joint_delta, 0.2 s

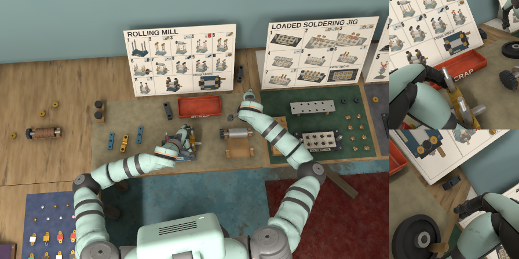R joints 58 53 -48 88 62 -89 73, 620 -293 72, -2 -21 -98, 99 -11 0, 81, tips 13 -10 103, 18 88 105, 3 89 105. L joints 60 30 -57 111 54 -87 116, 484 -51 95, -2 -47 -88, -100 2 1, 81, tips 13 10 103, 18 -88 105, 4 -89 105. Torso joints 227. Base. Camera 99 -22 1364, 32 -3 -95, -8 -100 1

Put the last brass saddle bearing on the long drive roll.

Rt500499500i500502499m500500500 L530505522520554452521500t500500500i500500500m500500500 B500500500
